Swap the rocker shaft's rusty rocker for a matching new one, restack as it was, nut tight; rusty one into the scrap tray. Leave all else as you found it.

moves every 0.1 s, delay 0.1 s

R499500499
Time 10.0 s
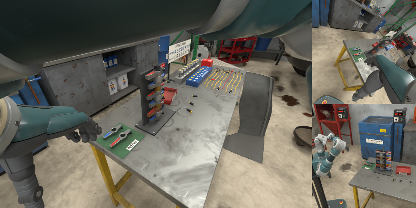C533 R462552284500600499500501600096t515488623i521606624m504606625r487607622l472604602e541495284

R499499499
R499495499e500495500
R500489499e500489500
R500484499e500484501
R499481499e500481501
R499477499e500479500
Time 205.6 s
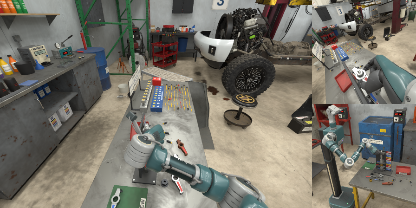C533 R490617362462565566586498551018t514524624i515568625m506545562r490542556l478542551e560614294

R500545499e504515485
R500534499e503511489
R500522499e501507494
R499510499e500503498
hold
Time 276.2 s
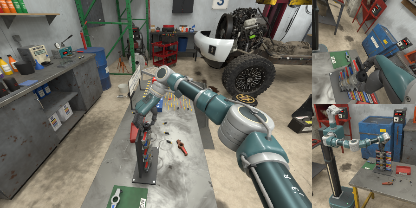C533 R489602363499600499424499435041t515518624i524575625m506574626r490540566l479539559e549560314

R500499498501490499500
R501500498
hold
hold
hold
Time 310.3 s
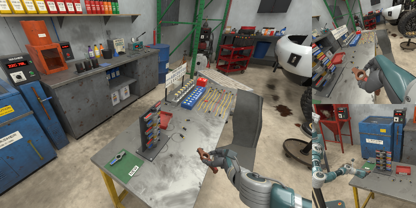C533 R554630343443564551566500575018t514524624i515568625m506545563r490542556l478542551e622575247

B500493506
B500490508
B500487510
B500485512
B500483513
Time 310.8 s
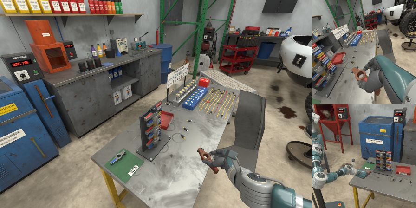C533 R555630343443564551567500575018t514524624i515568625m506545563r490542556l478542551e622574246

B500481515
B501479517
B501477519
B501474521
B501472523
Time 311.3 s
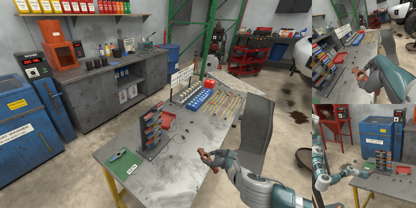C533 R555630343443564551567500575018t514524624i515568625m506545563r490542556l478542551e622574246

B501470524
B501468525
B501466527
B501465529
B501463531
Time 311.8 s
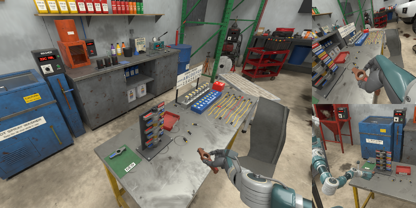C533 R554630343443564551567500575018t514524624i515568625m506545563r490542556l478542551e622574246

B502461532
Rt506529491i505474491r500501500 B502459533
B502457534
B502456535
B502455536
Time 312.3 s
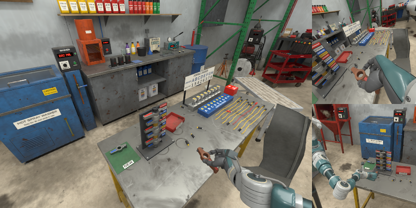C533 R554630343443564551567500575017t515525624i518568625m506545563r490543556l478542551e620574245

B502454538
B502452539
B502451540
B502450540
B502450541
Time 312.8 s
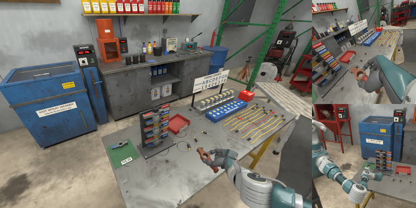C533 R554630343443564551567500575017t515525624i518568625m506545563r490543556l478542551e622574246

B503449541
Rt506528491i501472490 B503448542
B503447543
B502447543
B502447543
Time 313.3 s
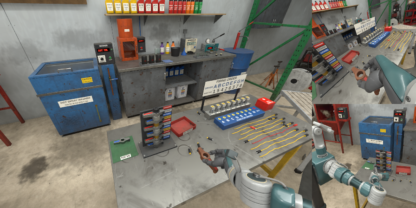C533 R554630343443564551567500575017t517525624i515568625m506545563r490543556l478542551e620574244

B503447543
B503447543
B503447543
B502446543
B503446543
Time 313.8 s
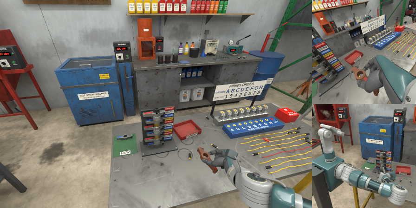C533 R554630343443564551567500575017t517524624i515568625m506545563r490543556l478542551e620574244

B503447543
B503448542
B502449542
B502450541
B502450541
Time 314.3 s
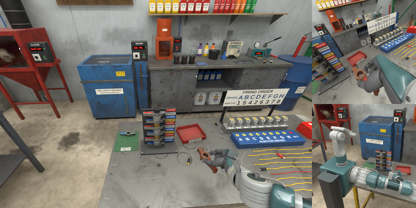C533 R554630343443564551566500575017t517525624i515568625m506545563r490543556l478542551e622574246

Rt503528490i504473490 B502451540
B502452539
B502453537
B502454537
B502455536
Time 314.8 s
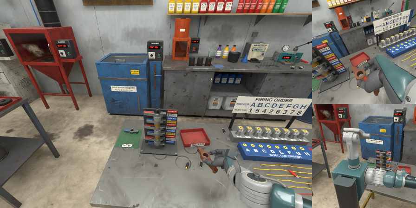C533 R554630343443564551567500575017t517525624i515569625m506545563r490543556l478542551e622574246

Rt502527491 B502457535
B502459533
B502460532
B501462531
B501464530
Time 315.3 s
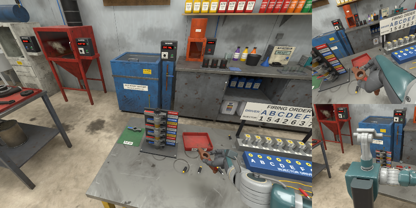C533 R554630343443564551567500575017t516525624i515569625m506545563r490543556l478542551e622574246

B501465528
B501467526
B501469525
B501472523
B501474522
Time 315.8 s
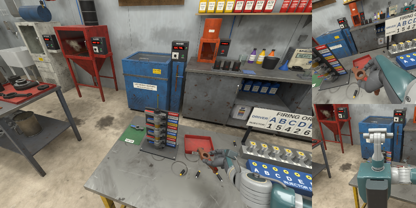C533 R554630343443564551567500575017t516525624i515569625m506545563r490543556l478542551e621574245

B501476520
B501478518
B500480516
B500482514
B500485512
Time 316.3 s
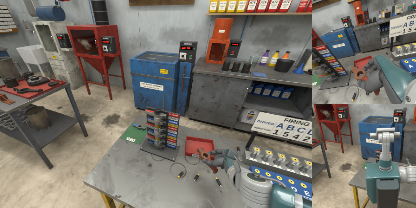C533 R554630343443564551567500575017t516525624i516569625m506545563r490543556l478542551e622574246

B500487510
B500490508
B500492507
B500495504
B500497502
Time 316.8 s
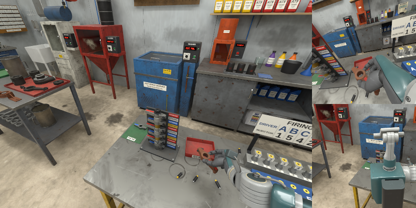C533 R554630343443564551567500575017t516525624i516569625m506545563r490543556l478542551e622574246

hold
hold
R501500506499499499500t502527491
R504503515499497498500
R508506528498494496500
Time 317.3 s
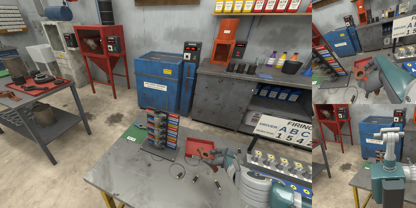C533 R555631346442566549565500576017t515525624i516569625m506545563r490543556l478542551e622575248

R511508537496492494500
R512509544496492493500
R512510546496491493500
R512510546496491493500e487498536
R512510546496491493500
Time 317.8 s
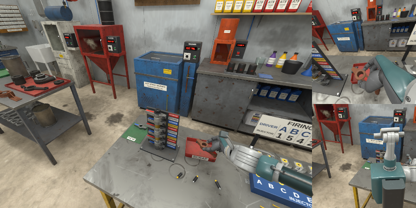C533 R562638371444576533550500587017t515525624i516569625m506545563r490543556l478542551e616577263

R509513546496491493500
R505518543496491493500
R499524535498494494500
R494528526499496496500
R491526513499498498500
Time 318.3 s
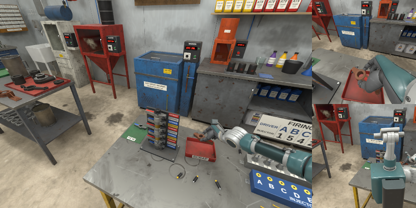C533 R564649389448582522539500592017t515525624i516569625m506545563r490543556l478542551e604577283

R492518505
R495509499
hold
hold
hold
hold
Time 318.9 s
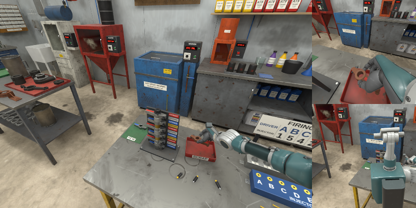C533 R562655391448583522539500592017t515525624i516569625m506545563r490543556l478542551e601580286

hold
hold
R498499497
hold
R498498497
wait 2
R498506496500499499500t505527491e497499503
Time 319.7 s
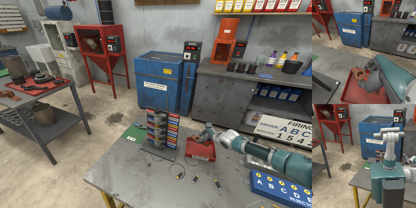C533 R562655391448583522539500592017t515525624i516569625m506545563r490543556l478542551e601580286

R497514495
R497523496500499500500
R497528496500499500500
R498524496
R498516497
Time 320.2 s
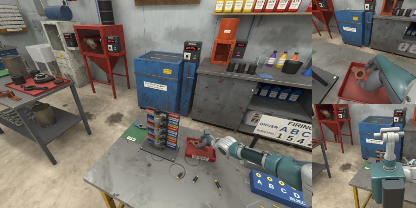C533 R561667390448583521537500593017t516525624i516568625m506545563r490543556l478542551e597586288

R499510498
R498506498
R498502497
hold
R498498497
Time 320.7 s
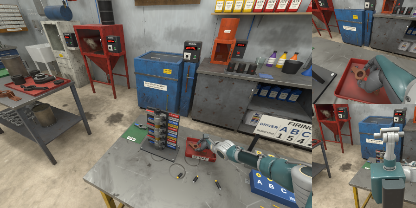C533 R562671390448583521537500593017t516525624i516568625m506545563r490543556l478542551e595587289

hold
hold
Rt502527491
hold
R497498496
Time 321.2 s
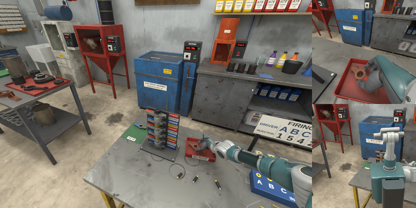C533 R562671390448583521537500593017t516525624i516569625m506545563r490543556l478542551e595587289

hold
hold
hold
R498499498t502521494i502479493
Rt501507499i501493499
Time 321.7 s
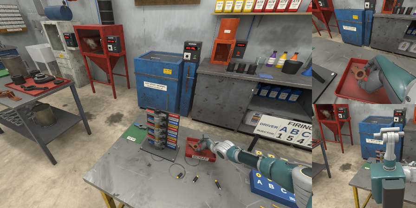C533 R561671390448583521537500593017t515525624i515569625m506545563r490543556l478542551e595588289

Rt500499500i501500500
Rt500499500i501501500
Rt500499500i500502500
Rt501499500i500502500
Rt500495500i500505500m500499502r500499501l500499501
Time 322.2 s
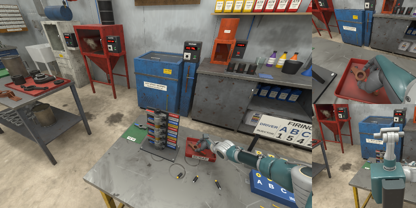C533 R561671390448583521537500593022t515522625i515572626m506545563r490543556l478542551e595588289

Rt500494500i500507500m500499505r500498504
Ri500504500m500498507r500499504l500499504
Rm500499507r500499507l501499503
R498498497m500500506l501499506
R498492497r500499505
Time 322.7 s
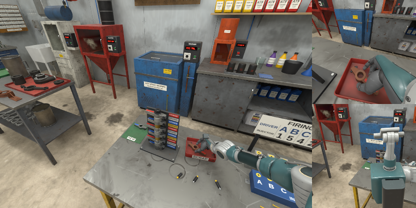C533 R561671390448583521537500593029t515516625i515577626m506543572r490541563l479540555e595588289

R498483497r500500502l500499504
R498472497m500500501r500500501l500500502
R499462497e513478495
R505456495
R511455492
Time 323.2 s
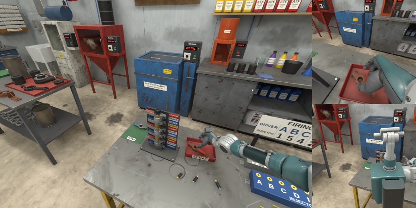C533 R563656389449583521537500593029t515516625i515577626m506543574r490540566l479539559e602580285

R515459490
R515463491
R511473493
R506482495
R502491497
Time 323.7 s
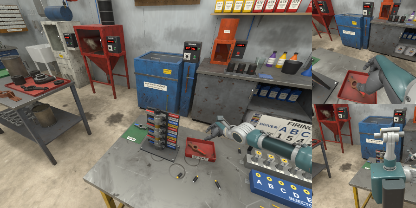C533 R570639386448583521537500593029t515516625i515577626m506543574r490540566l479539559e609571278

hold
hold
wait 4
R500500499
hold
hold
